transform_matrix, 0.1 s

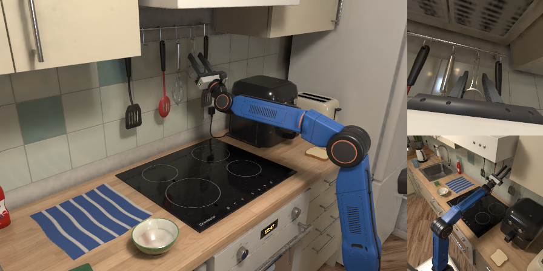R 1114 -1 447, 82 -12 57, -14 -99 -1, 42. Camera 8 1046 717, 65 -65 -39, -70 -71 1
matrix: -0.561 -0.138 0.816 1.114 0.074 -0.990 -0.117 -0.001 0.825 -0.005 0.565 0.447; gripper: 0.042

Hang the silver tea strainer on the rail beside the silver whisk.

matrix: -0.560 -0.139 0.817 1.078 0.074 -0.990 -0.117 0.006 0.826 -0.005 0.564 0.439
